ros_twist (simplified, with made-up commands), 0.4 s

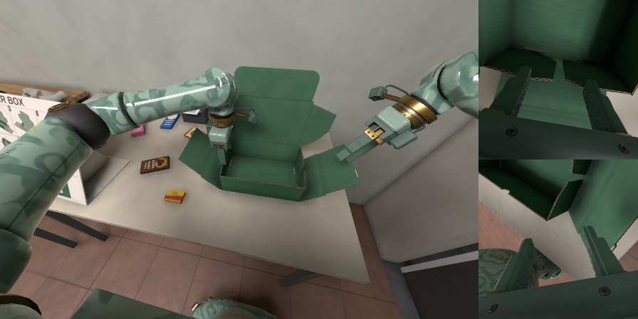R 517 -188 179, -18 51 -84, 55 -65 -52, 56. L 546 135 93, 1 -1 -100, -100 -2 -1, 61. Base. Head 12 48. Camera 198 16 466, 65 14 -74, 21 -98 0

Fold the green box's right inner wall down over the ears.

right_twist: {linear: {x: 0.046, y: -0.139, z: -0.063}, angular: {x: 0.29, y: 0.29, z: -0.59}}
right_gripper: {position: 0.060}
left_twist: {linear: {x: 0.000, y: 0.000, z: 0.000}, angular: {x: 0.00, y: 0.00, z: 0.00}}
left_gripper: {position: 0.061}
cmd_vel: {linear: {x: 0.000, y: 0.000}, angular: {z: 0.000}}
head: {pan: 0.00, tilt: 0.00}
